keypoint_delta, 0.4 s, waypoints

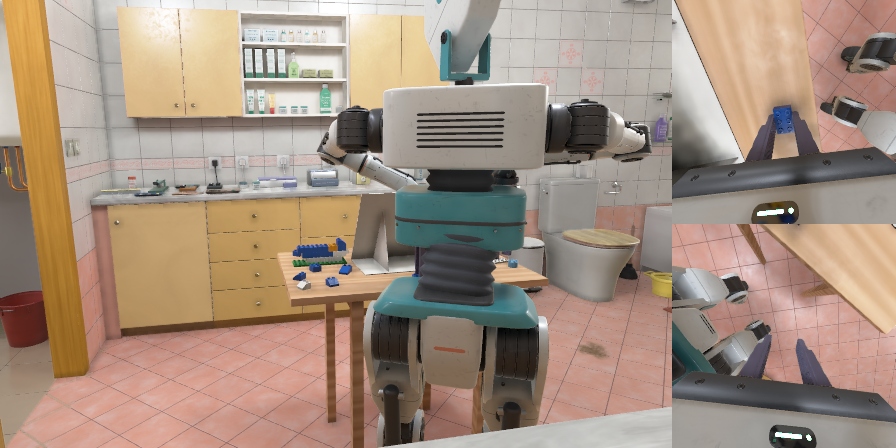R 437 330 1251, 0 100 0, 78 0 63, 46. L 260 455 1449, 0 100 0, 12 0 -99, 30. Base. Camera 475, 0 19 98, 100 1 0

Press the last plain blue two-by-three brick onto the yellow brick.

R500500500 L490444497497501530504501470
